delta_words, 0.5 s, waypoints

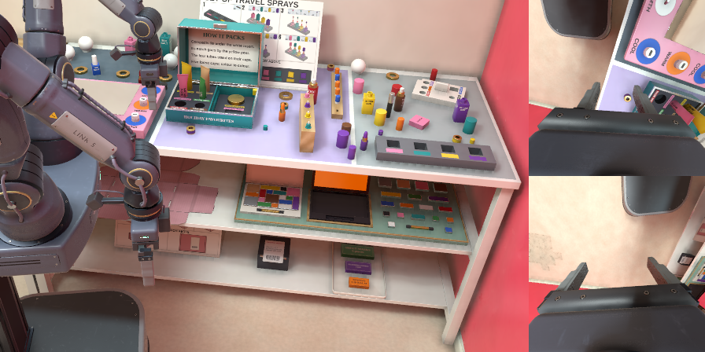R -188 821 801, 0 100 0, -14 0 99, 110. L -276 822 1416, 0 100 0, -15 0 99, 60. Base. Camera 1749, 3 61 80, 100 -5 0

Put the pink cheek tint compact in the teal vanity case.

R right 0 L left 1 B583442658
